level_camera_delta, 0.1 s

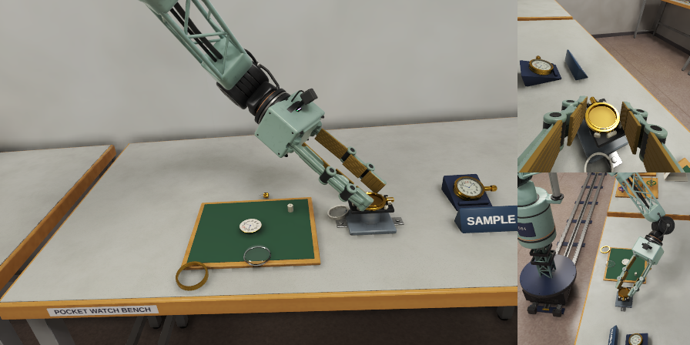R 173 409 645, 68 56 -48, -58 0 -82, 58. Camera 489, -5 48 88, 100 9 0

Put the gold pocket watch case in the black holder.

R500501500500500500515
